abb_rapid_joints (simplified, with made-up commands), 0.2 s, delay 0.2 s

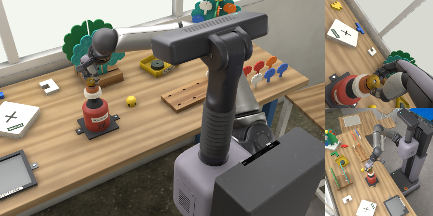R joints 136 13 68 83 -78 -71 65, 528 64 186, 0 0 -100, 100 3 0, 19, tips 5 23 103, 21 55 105, 5 53 104, -8 36 47. Torso joints 603. Base. Camera -339 426 853, 61 -45 -65, -59 -81 0
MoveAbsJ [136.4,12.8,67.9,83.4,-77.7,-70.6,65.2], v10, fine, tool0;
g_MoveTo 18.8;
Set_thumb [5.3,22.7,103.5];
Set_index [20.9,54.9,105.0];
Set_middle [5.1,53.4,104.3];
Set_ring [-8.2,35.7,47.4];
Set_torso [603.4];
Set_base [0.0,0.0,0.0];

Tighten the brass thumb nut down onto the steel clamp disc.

MoveAbsJ [136.4,12.7,67.8,83.5,-77.7,-70.6,65.7], v10, fine, tool0;
g_MoveTo 4.3;
Set_thumb [25.7,54.8,88.9];
Set_index [17.5,39.4,99.4];
Set_middle [4.5,41.6,99.3];
Set_ring [-8.2,35.5,47.6];
Set_base [0.1,0.1,0.0];
